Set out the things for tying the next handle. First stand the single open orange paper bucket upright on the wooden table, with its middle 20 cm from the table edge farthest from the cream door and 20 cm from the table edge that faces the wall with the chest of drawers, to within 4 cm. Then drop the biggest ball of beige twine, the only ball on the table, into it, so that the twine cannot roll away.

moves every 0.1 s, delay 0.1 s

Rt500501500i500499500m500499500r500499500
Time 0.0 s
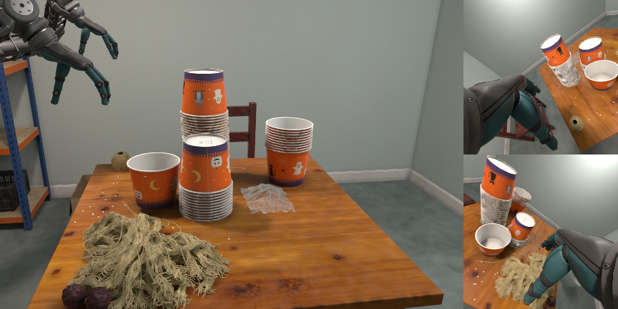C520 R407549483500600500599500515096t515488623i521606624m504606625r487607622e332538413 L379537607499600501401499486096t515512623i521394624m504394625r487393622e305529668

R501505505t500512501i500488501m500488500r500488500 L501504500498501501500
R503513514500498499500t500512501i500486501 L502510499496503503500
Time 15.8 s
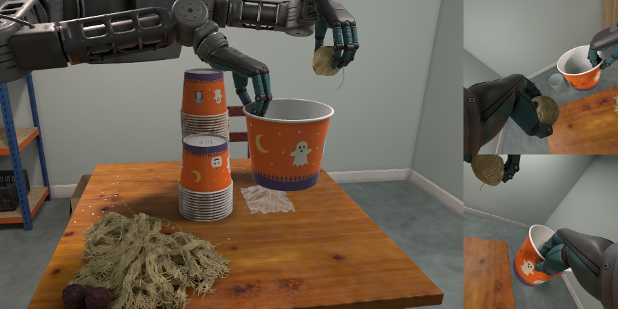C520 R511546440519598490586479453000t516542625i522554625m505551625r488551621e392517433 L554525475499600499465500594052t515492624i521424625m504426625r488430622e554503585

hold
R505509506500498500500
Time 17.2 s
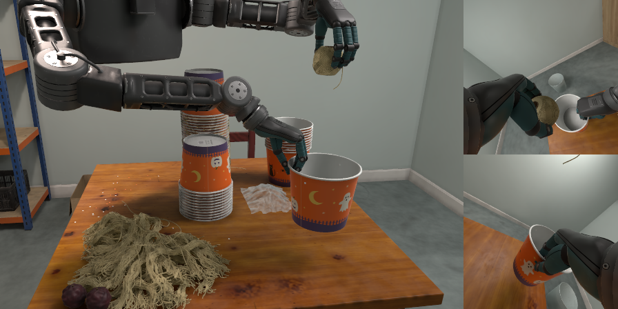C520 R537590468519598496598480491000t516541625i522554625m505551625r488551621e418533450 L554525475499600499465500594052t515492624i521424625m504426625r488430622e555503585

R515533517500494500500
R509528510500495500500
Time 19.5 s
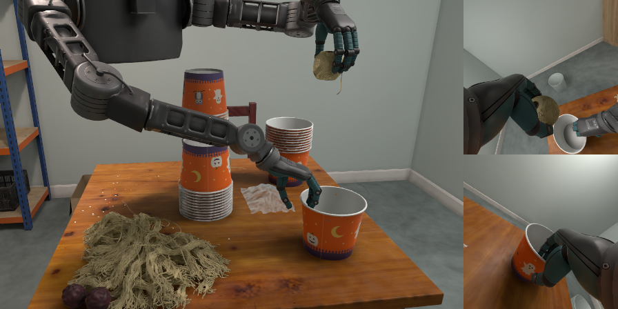C520 R542609475520598498598480500041t515519624i521575625m504575625r488575621e423538457 L554531474499600499464500593052t516492624i521424625m504426625r488430622e554506586

R473467494t501473500i500529499m500528500r500525501 L506550496500498500500
R463472490m500521500r500520500 L505551495500498499500
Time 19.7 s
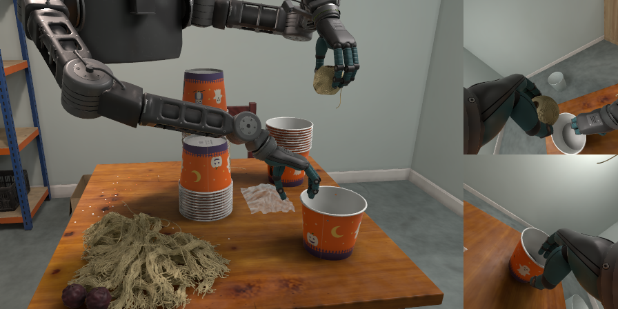C520 R537600474520598498598480500083t515498625i521597626m504595626r488593623e417536451 L556543474499600500463500593052t516492624i521424625m504426625r488430622e554510586

R456477486t500490498r500512499 L504553495500498499500t499485499e497515499
R453479485r500507499 L505552495500498500500
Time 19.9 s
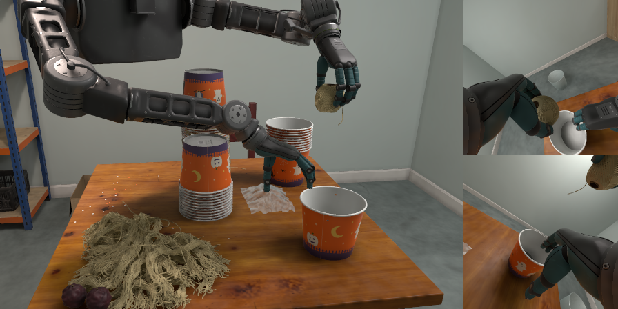C520 R530596472520598498598480500096t516491624i521605624m504604626r488601622e409534445 L556552473500600500462500592052t516492624i521424625m504426625r488430622e553514586

R453480485e452493479 L506552496500498500500
R453481486e453491482 L505552495500498500500
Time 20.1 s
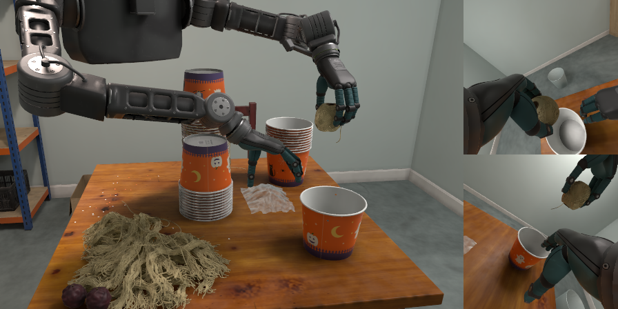C520 R520592469520598498598480500096t515489623i521606624m504606626r488605622e399533441 L558562472499600500461500592052t515492624i521424625m504426625r488430622e552517585

R454483486e454487484 L504550495500498500500
R457483486 L505546496
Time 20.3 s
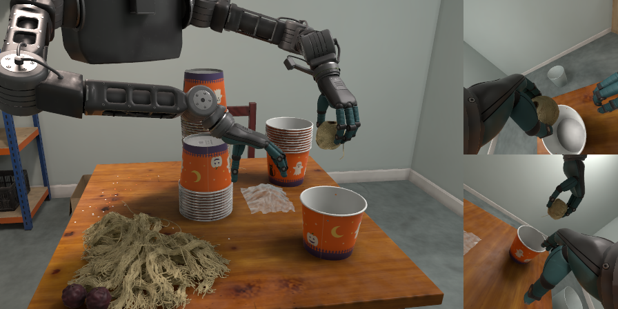C520 R510588466520598498598480500096t515488623i521606624m504606626r488606622e389530437 L558573471499600500459500591052t515492624i521424625m504426625r488430622e551521584

R466486489 L504536497500499499500
R477491493 L503526498500499499500
